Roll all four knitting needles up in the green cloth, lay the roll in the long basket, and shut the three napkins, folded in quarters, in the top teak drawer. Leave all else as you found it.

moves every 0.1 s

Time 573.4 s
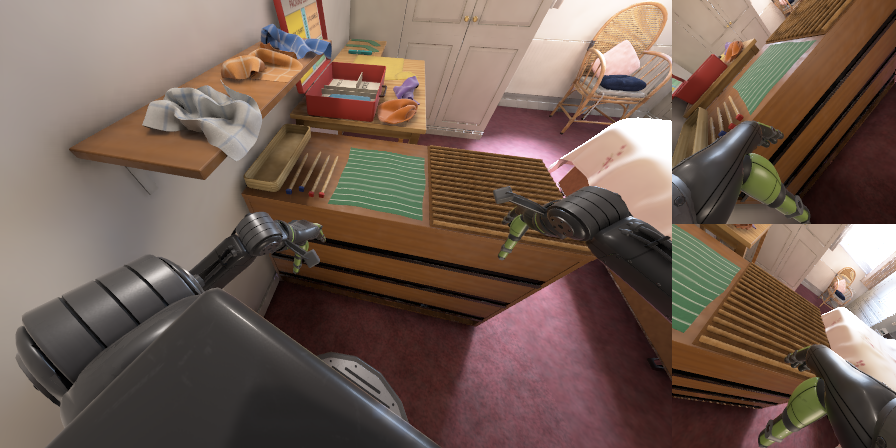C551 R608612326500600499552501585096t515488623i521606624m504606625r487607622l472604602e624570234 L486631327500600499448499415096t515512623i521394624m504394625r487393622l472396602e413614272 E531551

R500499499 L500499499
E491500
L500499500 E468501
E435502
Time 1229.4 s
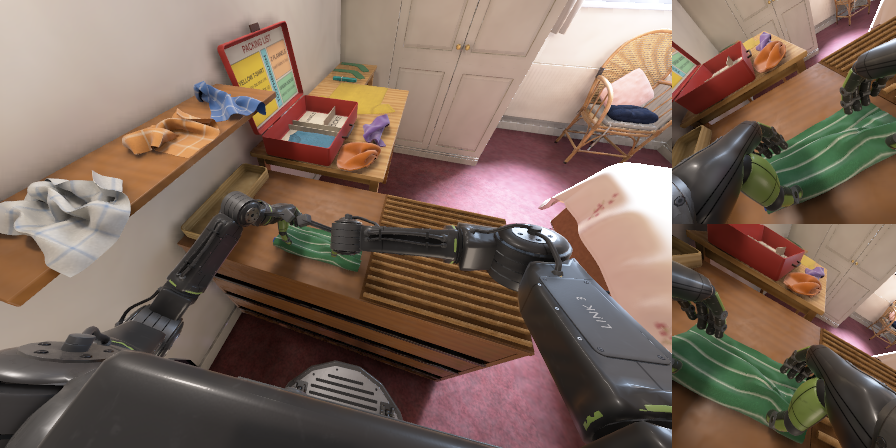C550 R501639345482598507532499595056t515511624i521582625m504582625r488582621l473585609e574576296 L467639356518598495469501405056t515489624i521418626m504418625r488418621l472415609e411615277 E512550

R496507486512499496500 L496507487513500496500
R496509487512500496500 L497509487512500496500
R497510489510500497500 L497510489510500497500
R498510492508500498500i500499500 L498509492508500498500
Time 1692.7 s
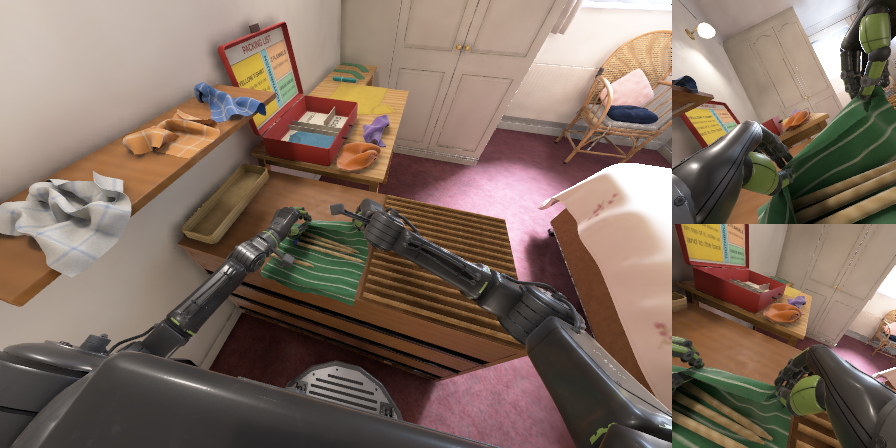C550 R515627357473593526531483594000t515545622i522556625m504554624r487552622l472553610e585598280 L476640368545571554477568430006t515464625i521443626m504444626r487444622l472443610e408619262 E512550

Lt500495500i500506500m500506500r500505500l500506500
L500498499t500495500i500506500m500506500r500506500l500506499
Lt500495500i500506499m500506499r500505500
Lt500493499i500506498
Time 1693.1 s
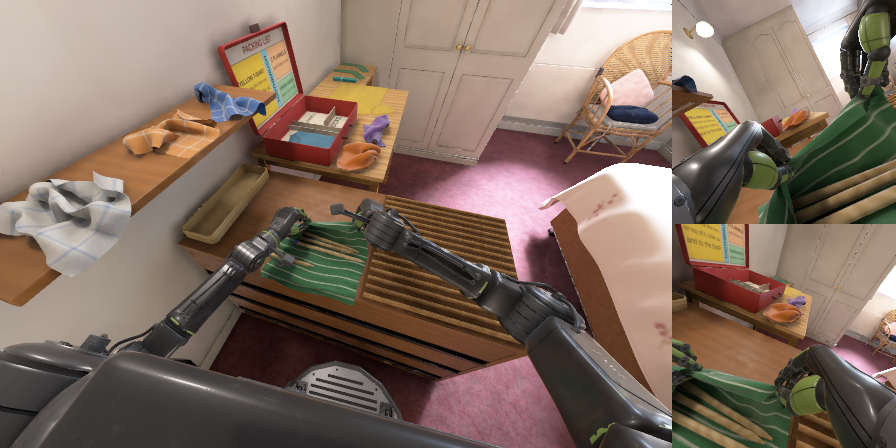C550 R515627357473593526531483594000t515545622i522556625m504554624r487552622l472553610e585598280 L476640367545572553477567429000t515461625i521448626m504450626r487452622l472451609e408619262 E512550

L501499499t500493499m500503499
Lt501490496i499507498m500504498
Lt502482493i498511496m500506497
Lt503476490i498514495m501508496
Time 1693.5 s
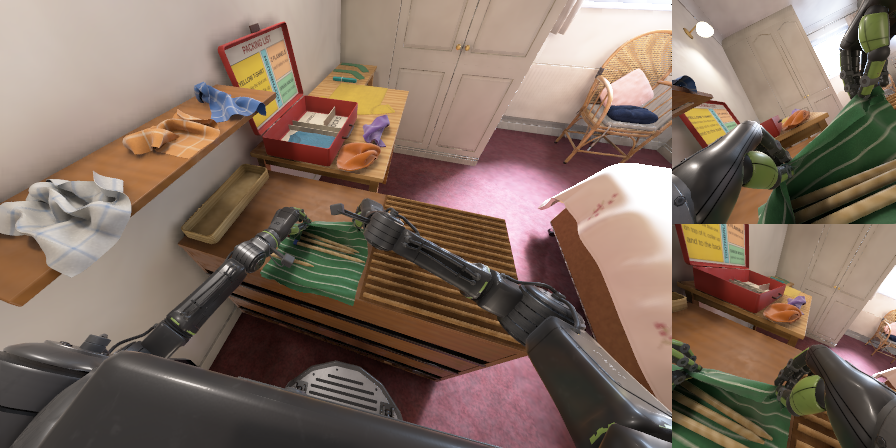C550 R515627357473593526531483594000t515545622i522556625m504554624r487552622l472553610e585598280 L476640367545572553477567429000t514460625i521449626m503451626r487453622l472451609e408619262 E512550

hold
hold
hold
hold
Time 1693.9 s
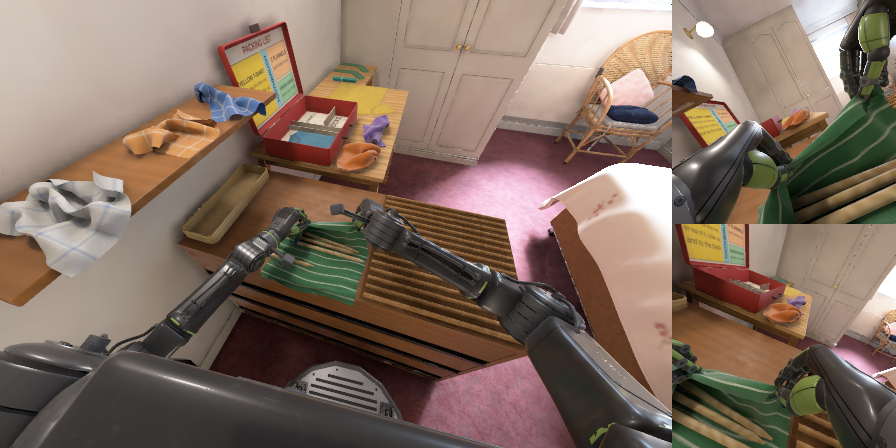C550 R515627357473593526531483594000t515545622i522556625m504554624r487552622l472553610e585598280 L476640367545572553477567429000t514460625i521450625m504451626r487453622l472451609e408619262 E512550

hold
L500496501498500501500
L500492502497500501500
L500490503495500502500
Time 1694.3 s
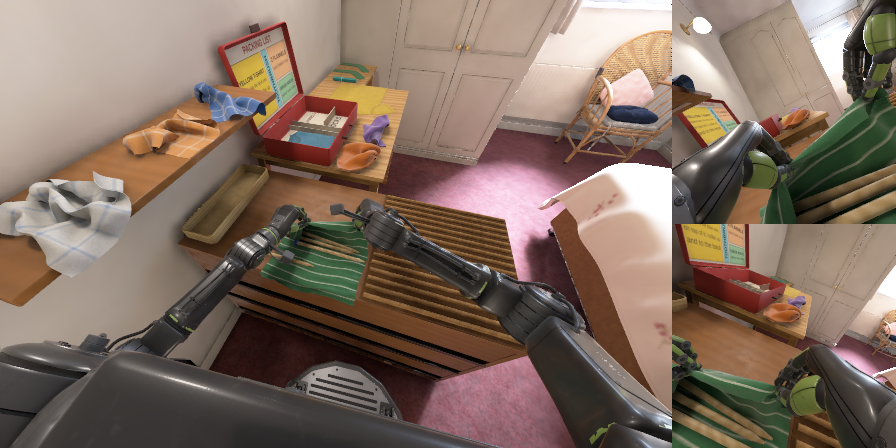C550 R515627357473593526531483594000t515545622i522556625m504554624r487552622l472553610e585598280 L476638368544574551476564427000t513460625i521450625m504451626r487453622l472451609e407618263 E512550

L500489504494500503500
L500487504494500503500
L500488504494500502500
L500488503494500502500
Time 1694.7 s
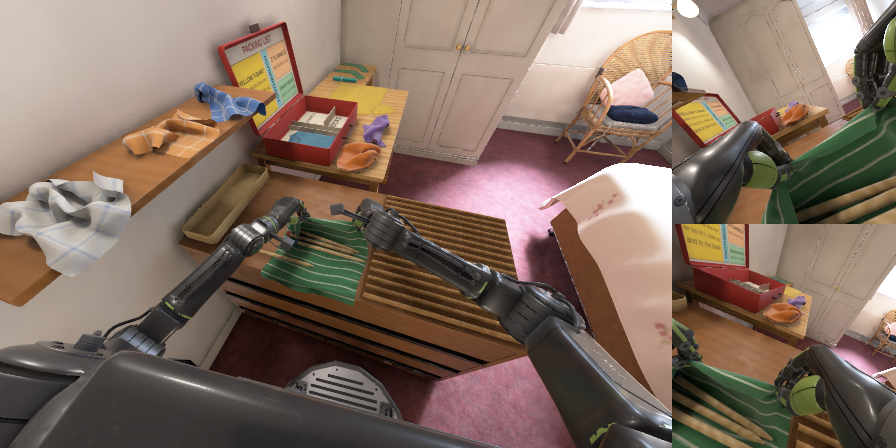C550 R515627357473593526531483594000t515545622i522556625m504554624r487552622l472553610e585598280 L476634370541580544474556422000t513460625i521451625m504451626r487453622l472451609e406616268 E512550

L500489503494499503500
L500490502495499502500
L500492502497500502500
L500495501
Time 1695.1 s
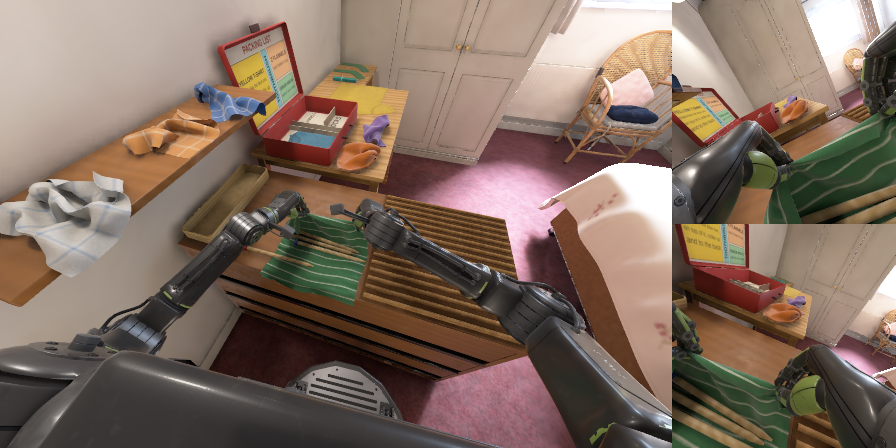C550 R515627357473593526531483594000t515545622i522556625m504554624r487552622l472553610e585598280 L475631371538584539473550418000t513460625i521451625m504450626r487453622l472451609e405613273 E512550

hold
hold
L500499499500500500500
hold
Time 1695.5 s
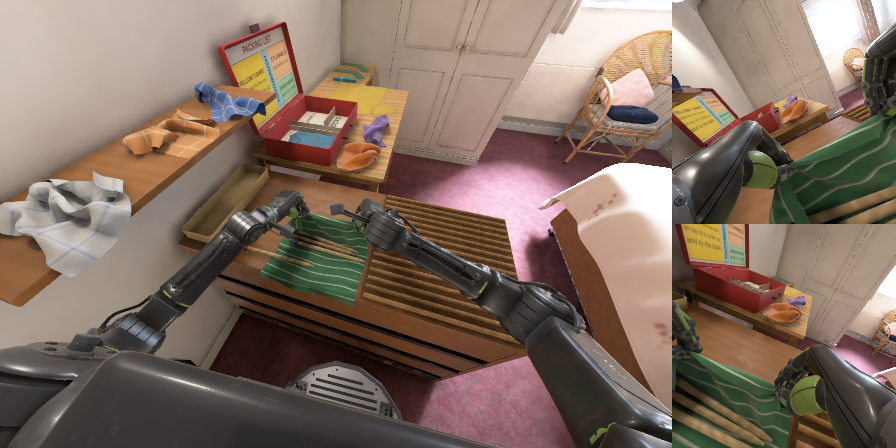C550 R515627357473593526531483594000t515545622i522556625m504554624r487552622l472553610e585598280 L475630371538584539473550418000t513460625i521451625m504450626r487453622l472451609e405613273 E512550

hold
hold
hold
hold
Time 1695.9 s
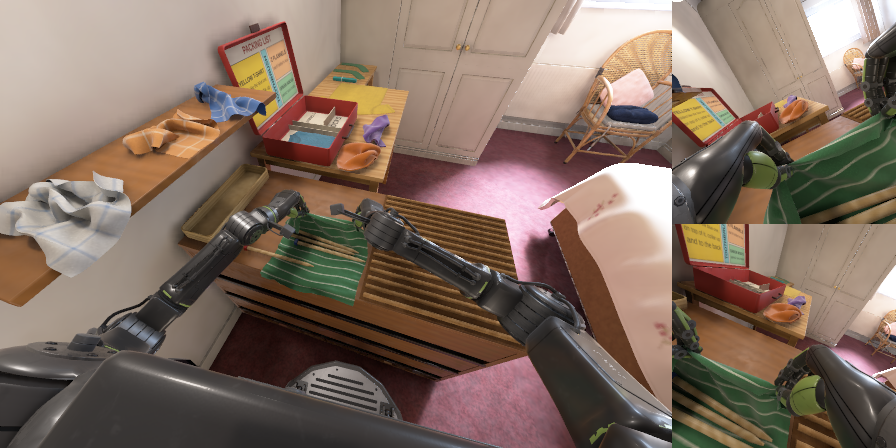C550 R515627357473593526531483594000t515545622i522556625m504554624r487552622l472553610e585598280 L475631371538584539473550418000t513460625i521451625m504450626r487453622l472451609e405613273 E512550

hold
hold
hold
hold
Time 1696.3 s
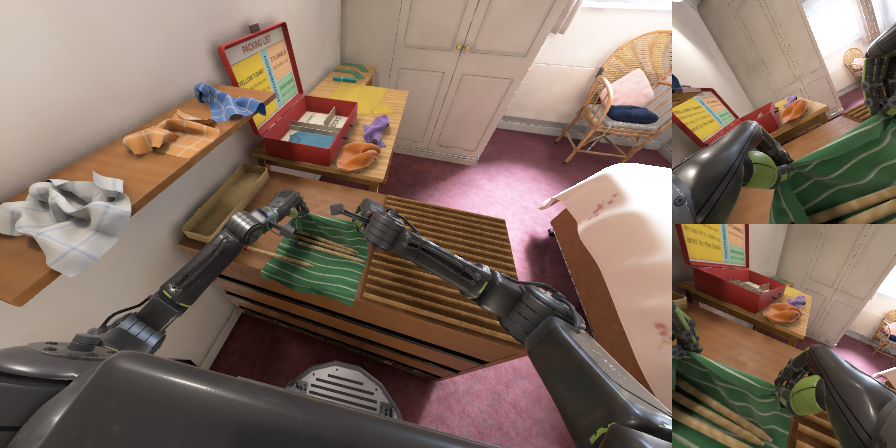C550 R515627357473593526531483594000t515545622i522556625m504554624r487552622l472553610e585598280 L475631371538584539473550418000t513460625i521451625m504450626r487453622l472451609e405613273 E512550

hold
hold
hold
hold
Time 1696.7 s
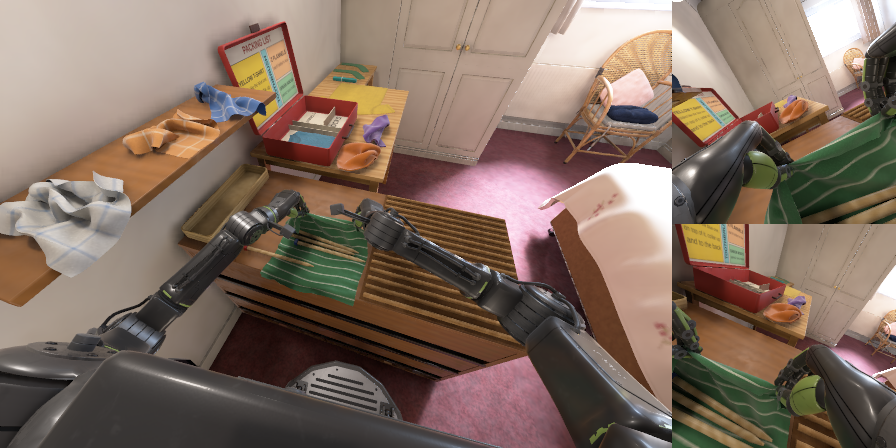C550 R515627357473593526531483594000t515545622i522556625m504554624r487552622l472553610e585598280 L475631371538584539473550418000t513460625i521451625m504450626r487453622l472451609e405613273 E512550

hold
hold
hold
hold
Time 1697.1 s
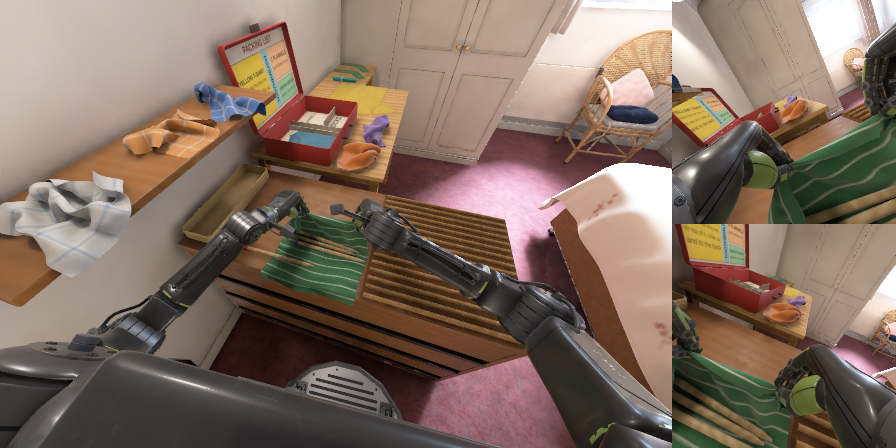C550 R515627357473593526531483594000t515545622i522556625m504554624r487552622l472553610e585598280 L475631371538584539473550418000t513460625i521451625m504450626r487453622l472451609e405613273 E512550

hold
hold
R502501504 L501499503499500501500
R504502509500501499500 L503500508497500501500
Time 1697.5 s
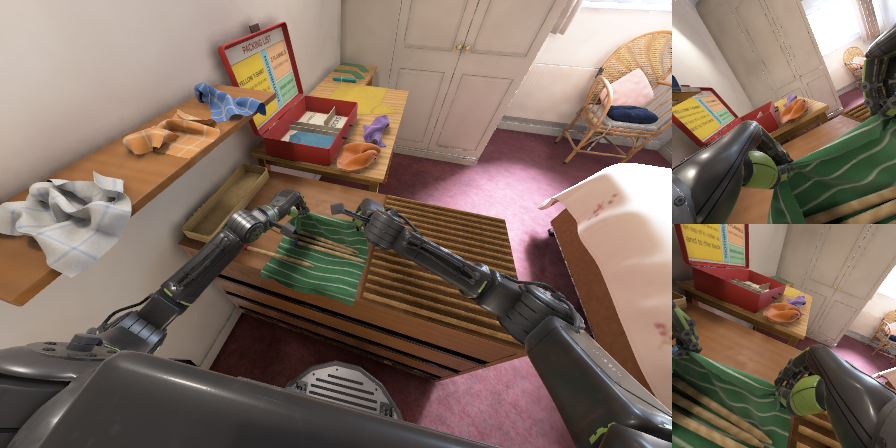C550 R515628358473593526531483593000t515545622i522556625m504554624r487552622l472553610e585598280 L475631373537585537472549417000t513460625i521451625m504451626r487453622l472451609e405613274 E512550

R505503512500501498500 L504501511496500501500
R505503514500500498500 L504501512496500502500
R505504515499500498500e496493508 L504500513496499503500
R506505515499501497500 L504501514495499502500
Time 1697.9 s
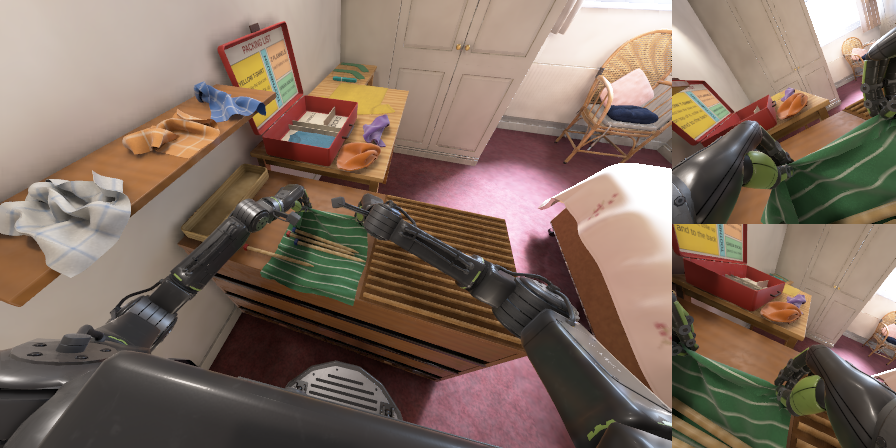C550 R517630365477594525531483594000t515545622i522556625m504554624r487552622l472553610e583596282 L477632378535588532472542414000t513460625i521451625m504450626r487453622l472451609e408611281 E512550

R506505514 L504502514495500502500
R505505513500500498500 L503502513496500502500
R505506512500500498500 L503503512497500502500
R505508510500501498500 L503506512497500502500
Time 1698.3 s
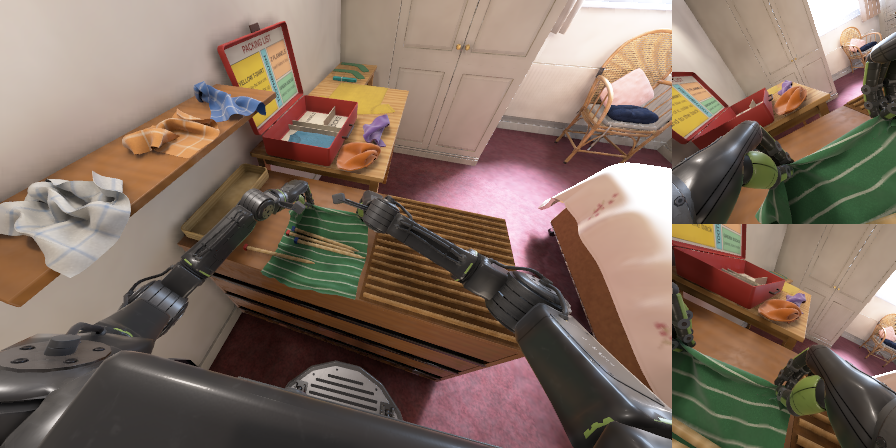C550 R519633370480595524531483594000t516545622i522556625m504554624r487552622l472553610e580595284 L478634384532591526470536412000t513460625i521451625m504450626r487453622l472451609e412609287 E512550

R505509510 L503507512496499502500
R505511510500501498500 L503509512496499502500
R505512510 L503511511497500502500
R505512510500500499500 L503512511497500502500
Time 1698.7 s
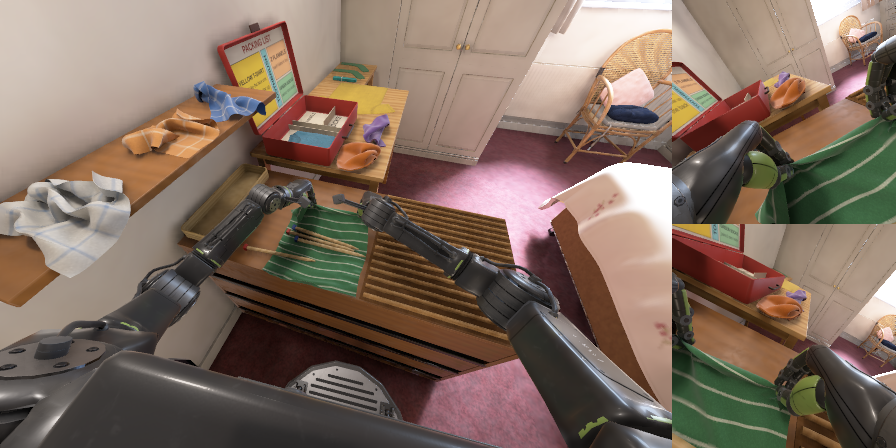C550 R520639375482595524531482593000t516545622i522556625m504554624r487552622l472553610e577595286 L480639389530593521470530409000t513460625i521450625m504450626r487453622l472451609e416608293 E512550

R505511509499500499500 L502511511497500502500
R504510508 L502510510498499502500
R504508507500501499500 L502508509
R504507506 L501506508499500501500
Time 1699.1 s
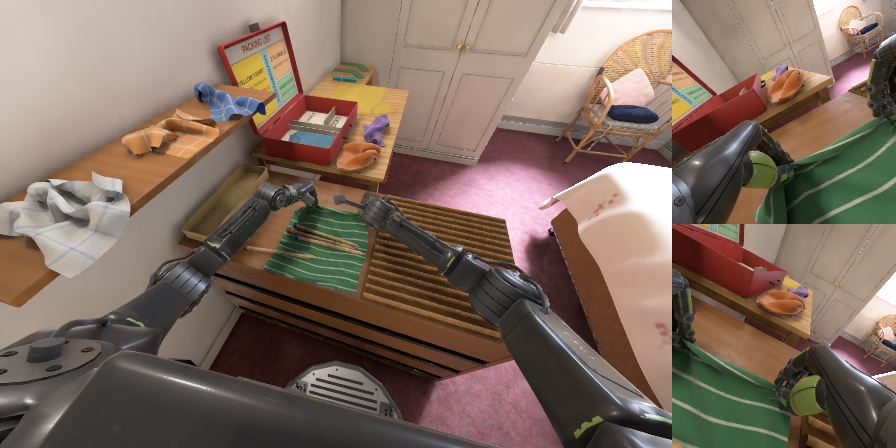C550 R521644379483596523531483593000t516545622i522556625m504554624r487552622l472553610e573595287 L481644393528594518470526408000t513460625i521450625m504450626r487453622l472451609e421607296 E512550

R504505506501500499500 L501505507
R503503506 L501503507
R503502506500501499500 L500503507
R503502506500501499500 L500503507
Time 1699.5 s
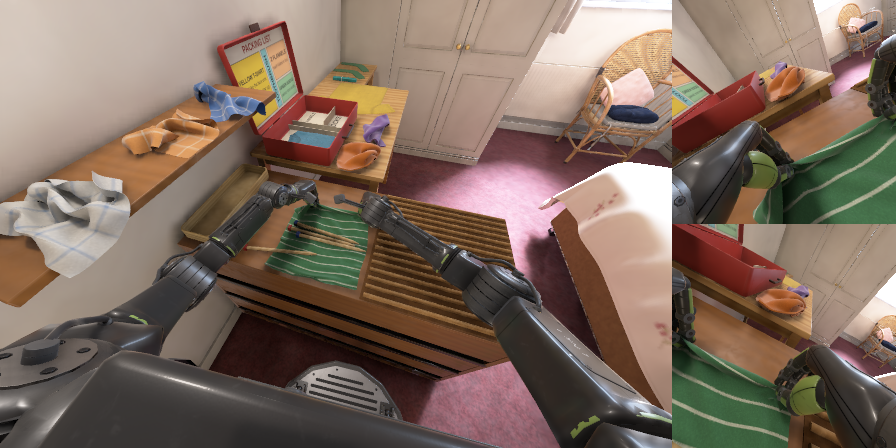C550 R522645382484596523531483593000t516545622i522556625m504554624r487552622l472553610e571595288 L481646396528595517469525408000t513460625i521450625m504450626r487453622l472451609e424606299 E512550

R503502505 L500502507
R503502505501500499500 L500502507
R502502505 L500502506
R502502504501500499500 L500501506
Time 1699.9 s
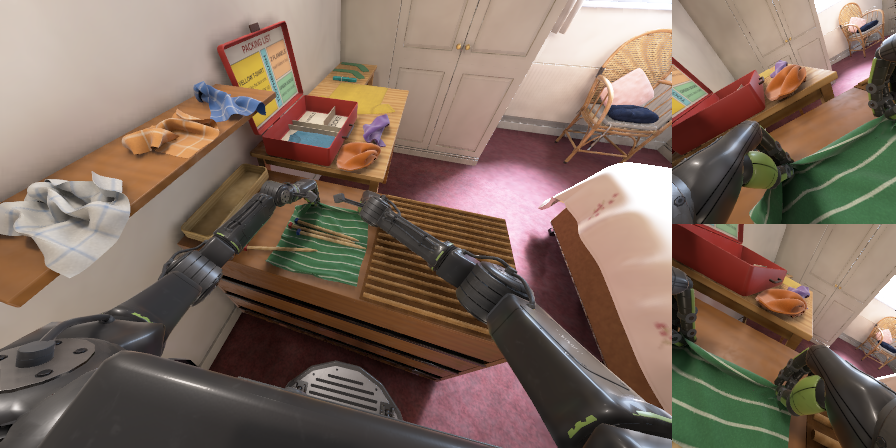C550 R522647385485596524531482593000t516545622i522556625m504554624r487552622l472553610e568594289 L482648400528595517469525408000t513460625i521450625m504450626r487453622l472451609e426605301 E512550

R502502504 L500501506
R502501504501501499500 L500501505
R502501504 L500501505
R502501503501500500500 L500500504
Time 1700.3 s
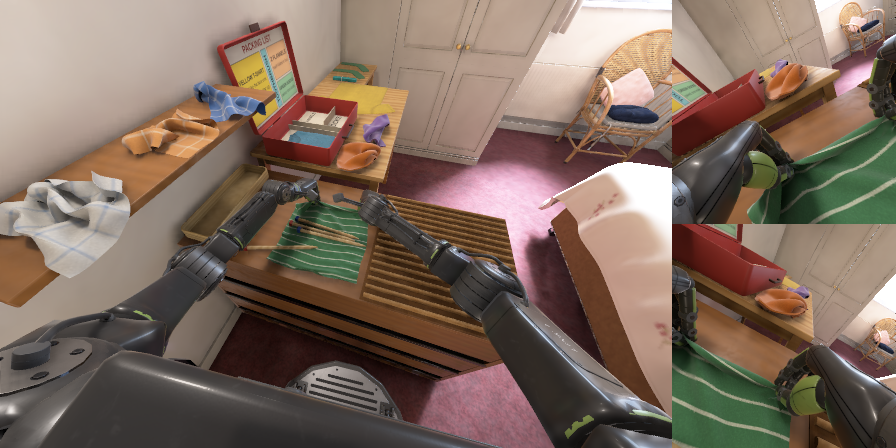C550 R522648387486596525531480593000t516545622i522556625m504554624r487552622l472553610e565594289 L482649402528595517469525408000t513460625i521450625m504450626r487453622l472451609e429603303 E512550

R502500502 L500500504
R502500502501500499500 L500500503
R501500502 L500500502
R501500501 L500500502
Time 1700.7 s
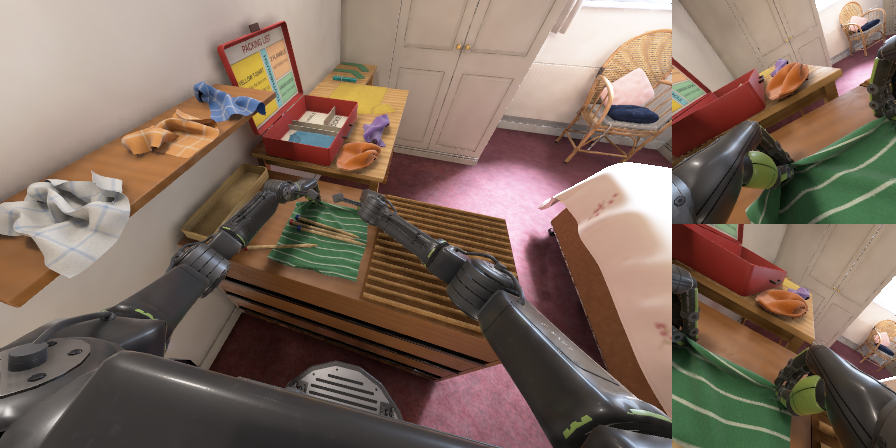C550 R522649388487596526531479593000t516545622i522556625m504554624r487552622l472553610e564593290 L482650404528595517469525408000t513460625i521450625m504450626r487453622l472451609e430602305 E512550

R502499500
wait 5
Lt504480492i499510496m500506496r500499500l500499501
L499498498t503490496i500501500m500500498r500495500l499495501
Lt502500499i500495500m500495499r500492500l500492500
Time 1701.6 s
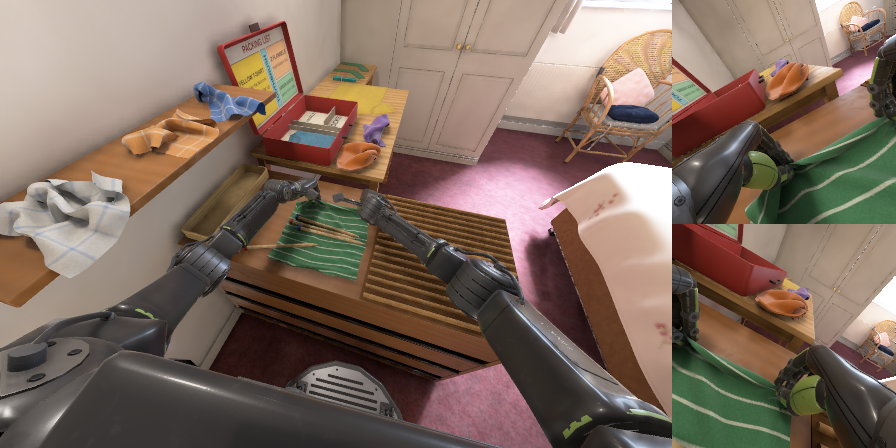C550 R522649389487596526531479593000t516545622i522556625m504554624r487552622l472553610e563593290 L482650404528595517469525408000t514459625i521449626m504449626r487450622l471448610e431602305 E512550

Lt502503499i501491501m500493499r500492500l500493500
Lt502504500i500490501m500494500r500494500l500494500
Lt501503500i501489500m500497500l501497500
Lt500501500i500493500
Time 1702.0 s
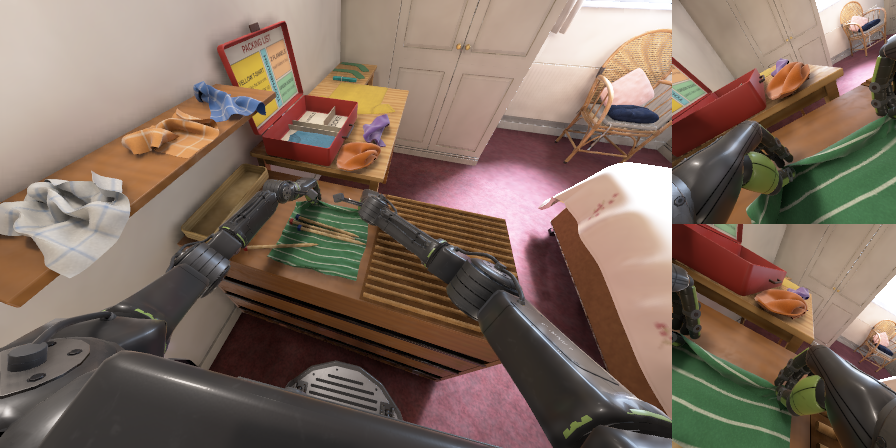C550 R522649389487596526531479593000t515545622i522556625m504554624r487552622l472553610e564593290 L482650404527595517469525408006t515463624i521442628m504443625r487443622l472441609e431602305 E512550

Li500499499m500501500r500501500
Lt500502500i500501499m500498500r500498500l500497500
hold
hold
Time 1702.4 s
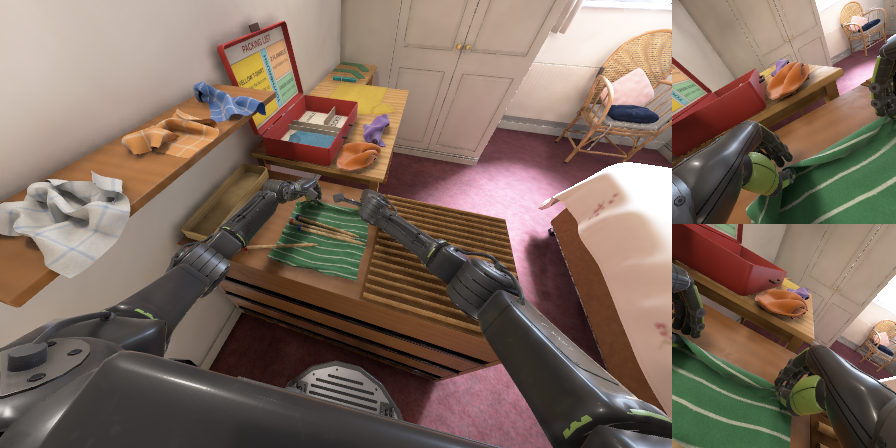C550 R522649389487596526531479593000t515545622i522556625m504554624r487552622l472553610e564593290 L482650404527595517469525408010t515465624i521441626m504441625r487441622l472438609e431602305 E512550

Lm500499500r500499500l500499500
Lt500503500i500497500m500497500r500497500l500497500
L501498498
Li500498500
Lr500499500
L500498499t500503500i500498500m500497500r500497500l500498500
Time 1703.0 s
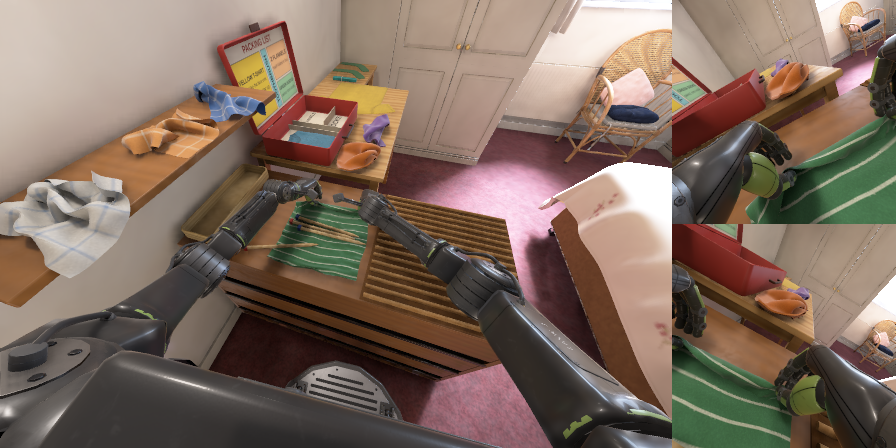C550 R522649389487596526531479593000t515545622i522556625m504554624r487552622l472553610e564593290 L482650404527595517469526408015t515468624i521438626m504438625r487438622l472435609e430602305 E512550

L500498498
Lt500502500m500498500l500498500
Li500499500
L500495499
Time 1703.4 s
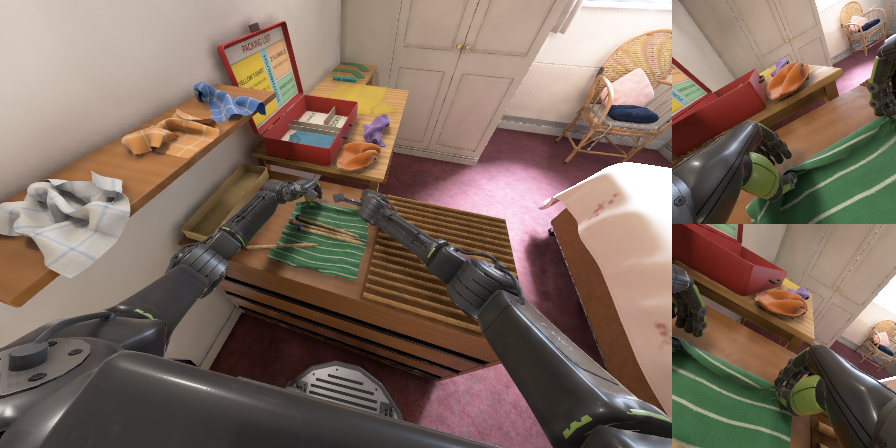C550 R522649389487596526531479593000t515545622i522556625m504554624r487552622l472553610e564593290 L482650404527595517469525408020t515471624i521436626m504435625r487435622l472433609e430603304 E512550

L500491498t500501500i500499500l500499500
L501486497
L501483496m500499500r500499500
L501482496
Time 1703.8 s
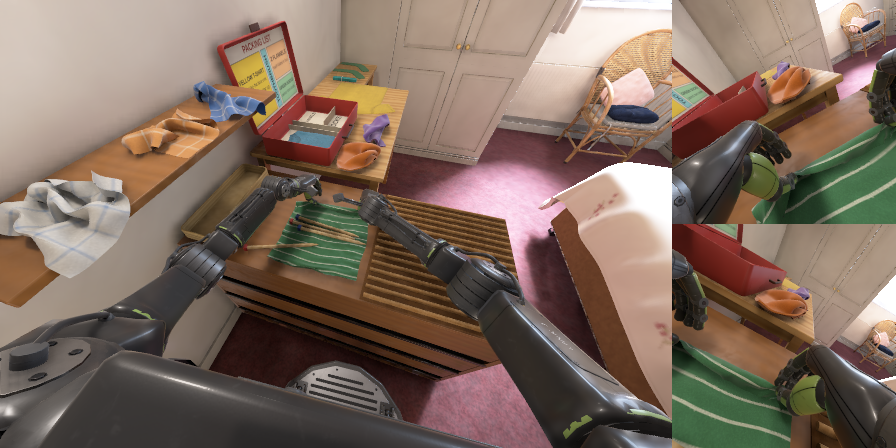C550 R522649389487596526531479593000t515545622i522556625m504554624r487552622l472553610e564593290 L482645403527595517469526408021t515471624i521435626m504435625r487435622l472432609e428602304 E512550

L500484496t500499500m500501500r501500500l500501500
L501488492m500501500r500501500
L502491487i500501500
L503494479499500501500t500499500m500501500r500501500
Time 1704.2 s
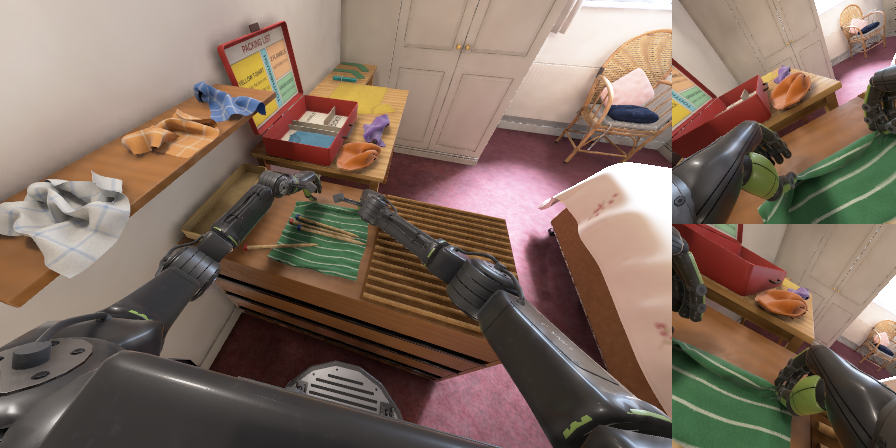C550 R522649389487596526531479593000t515545622i522556625m504554624r487552622l472553610e564593290 L482640400527595517470526408020t515471624i521435626m504436625r487435622l472433609e425603302 E512550

L504495472i500502500r500501500l500502500
L506496467498500501500t500497499i500503499r500501500
L506496465498500501500t501492498i500505498m500502499r500502500
L507497466498500501500t500497500i500502500m500501500
